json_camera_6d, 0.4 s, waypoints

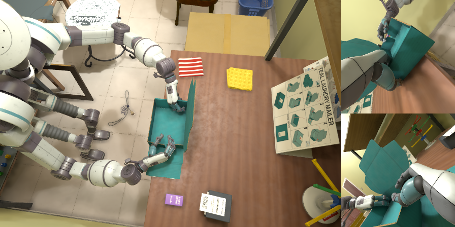R -31 132 1084, 28 -83 49, 95 15 -29, 20, tips 29 41 152, 30 81 155, 8 82 155. L 64 -53 1226, 55 43 72, 12 -89 44, 14, tips 23 -48 152, 30 -83 153, 6 -82 153. Base. Camera 1881, -3 -42 -91
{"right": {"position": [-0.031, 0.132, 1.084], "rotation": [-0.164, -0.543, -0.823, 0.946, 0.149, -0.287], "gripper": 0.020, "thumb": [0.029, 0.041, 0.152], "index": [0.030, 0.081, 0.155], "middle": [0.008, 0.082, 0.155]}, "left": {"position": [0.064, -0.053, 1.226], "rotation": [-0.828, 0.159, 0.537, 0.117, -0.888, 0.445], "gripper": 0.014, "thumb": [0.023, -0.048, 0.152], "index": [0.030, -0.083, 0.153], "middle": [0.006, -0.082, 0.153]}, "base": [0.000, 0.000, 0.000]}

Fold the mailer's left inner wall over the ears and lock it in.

{"right": {"position": [-0.029, 0.138, 1.099], "rotation": [-0.142, -0.519, -0.843, 0.951, 0.166, -0.263], "gripper": 0.027, "thumb": [0.022, 0.035, 0.153], "index": [0.030, 0.081, 0.155], "middle": [0.006, 0.081, 0.154]}, "left": {"position": [0.066, -0.057, 1.232], "rotation": [-0.847, 0.282, 0.451, 0.115, -0.731, 0.673], "gripper": 0.000, "thumb": [0.029, -0.074, 0.141], "index": [0.030, -0.072, 0.149], "middle": [0.006, -0.070, 0.149]}, "base": [0.000, 0.000, 0.000]}
